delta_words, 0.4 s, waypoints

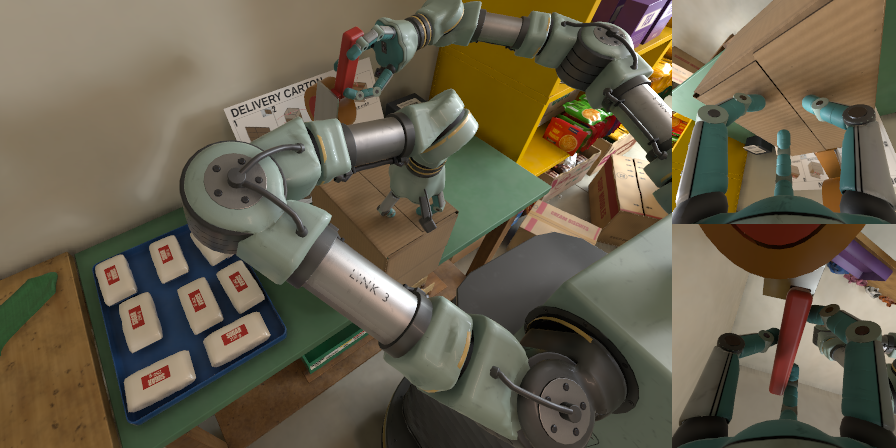R 9 317 608, -82 11 -56, 56 -6 -83, 55, tips 0 -11 144, 41 9 145, -38 37 146. L 123 510 461, -2 95 30, -83 15 -54, 49, tips 0 32 146, 28 -16 146, -29 -17 146. Base. Camera 733, -1 78 63, 100 2 0

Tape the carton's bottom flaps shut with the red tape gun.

R right 30 up 10 near 40 tipaway 11 tipleft 7 close 15t500522486i493493498m493482500 L left 2 down 9 near 1 tipaway 0 open 13t500506502i514496503m499500500 B500500500
